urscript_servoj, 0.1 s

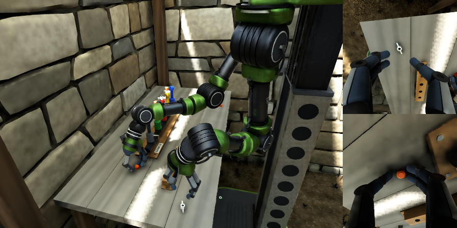R joints -46 32 66 14 -60 158, 510 255 817, 0 0 -100, -42 -91 1, 30, tips 0 -24 145, 12 23 147, -12 23 147. L joints 58 -19 142 38 -102 127, 269 398 894, 0 0 -100, 98 -18 0, 43, tips 0 30 146, 12 -29 147, -12 -29 147. Torso joints 591. Base. Camera 133 889 1476, 27 -83 -50, -96 -28 -5
servoj([-0.7990, 0.5548, 1.1480, 0.2491, -1.0512, 2.7513]) # right
rq_move(195) # right
set_thumb([0.000, -0.024, 0.145]) # right
set_index([0.012, 0.023, 0.147]) # right
set_middle([-0.012, 0.023, 0.147]) # right
servoj([1.0110, -0.3334, 2.4706, 0.6569, -1.7817, 2.2099]) # left
rq_move(169) # left
set_thumb([0.000, 0.030, 0.146]) # left
set_index([0.012, -0.029, 0.147]) # left
set_middle([-0.012, -0.029, 0.147]) # left
set_torso([0.591])
set_base([0.000, 0.000, 0.0000])

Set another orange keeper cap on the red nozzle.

rq_move(213) # right
set_thumb([0.000, -0.020, 0.145]) # right
set_index([0.012, 0.017, 0.147]) # right
set_middle([-0.012, 0.018, 0.147]) # right
servoj([1.0114, -0.3520, 2.4399, 0.6511, -1.7428, 2.1789]) # left
rq_move(168) # left
set_thumb([0.000, 0.031, 0.145]) # left
set_base([0.000, 0.000, 0.0001])
